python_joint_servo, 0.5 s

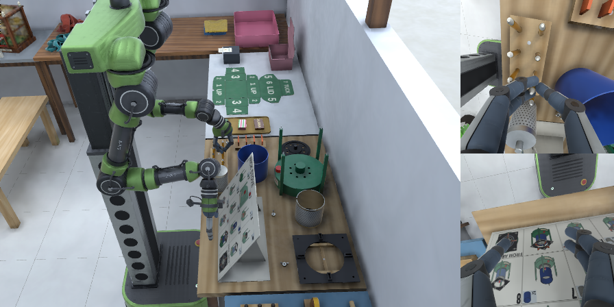R joints -1 -29 128 -41 -101 -92, 269 -289 139, 0 0 -100, 9 100 0, 87, tips 0 -53 146, 12 52 147, -12 52 147. L joints -14 -33 126 -13 -56 -161, 319 182 114, 0 0 -100, 100 4 0, 0, tips 0 5 145, 12 -6 146, -12 -9 147. Torso joints 727. Base. Camera 355 -1271 1327, 0 76 -65, 100 -3 -4
right.servo_j([-0.014, -0.505, 2.242, -0.712, -1.764, -1.602])
right.gripper.move(0.087)
right.move_thumb(0.000, -0.053, 0.146)
right.move_index(0.012, 0.052, 0.147)
right.move_middle(-0.012, 0.052, 0.147)
left.servo_j([-0.245, -0.569, 2.205, -0.220, -0.972, -2.802])
left.gripper.move(0.000)
left.move_thumb(0.000, 0.005, 0.145)
left.move_index(0.012, -0.006, 0.146)
left.move_middle(-0.012, -0.009, 0.147)
torso.move(0.727)
base.move(0.000, 0.000, 0.000)

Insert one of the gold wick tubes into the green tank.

right.gripper.move(0.088)
left.servo_j([-0.247, -0.565, 2.219, -0.219, -0.991, -2.803])
left.move_thumb(0.000, 0.003, 0.144)
left.move_index(0.012, -0.005, 0.147)
left.move_middle(-0.012, -0.006, 0.146)
